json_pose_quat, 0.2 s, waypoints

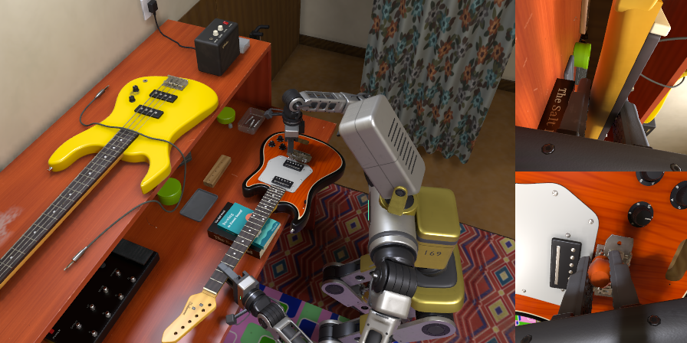R 370 -382 104, 2 5 -100, 10 -99 -5, 17. L 518 145 85, 78 -63 -1, -3 -5 100, 22. Base. Camera 263 916 1368, 12 -67 -73, -99 -15 -3
{"right": {"position": [0.370, -0.382, 0.104], "rotation": [0.024, -0.998, -0.048, -0.010], "gripper": 0.017}, "left": {"position": [0.518, 0.145, 0.085], "rotation": [0.625, 0.650, 0.288, 0.322], "gripper": 0.022}, "base": [0.000, 0.000, 0.000]}

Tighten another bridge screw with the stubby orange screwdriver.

{"right": {"position": [0.371, -0.382, 0.101], "rotation": [0.025, -1.000, 0.011, -0.007], "gripper": 0.010}, "left": {"position": [0.518, 0.145, 0.081], "rotation": [0.625, 0.650, 0.290, 0.320], "gripper": 0.000}}
